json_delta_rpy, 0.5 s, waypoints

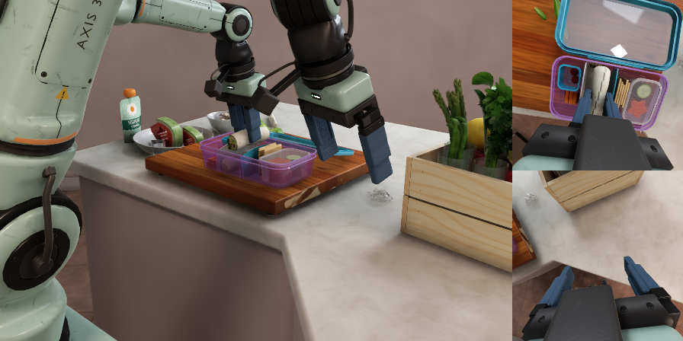R 406 -241 195, 36 -9 -93, -25 -97 -1, 94. L 608 144 112, 21 1 -98, 5 -100 0, 25. Camera -221 -660 443, 69 65 -33, 69 -73 0

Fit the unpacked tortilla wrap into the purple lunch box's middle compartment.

{"right": {"position": {"x": 0.0, "y": -0.1, "z": 0.0}}, "left": {"position": {"x": 0.0, "y": -0.3, "z": -27.4}, "grip": 0.25}}
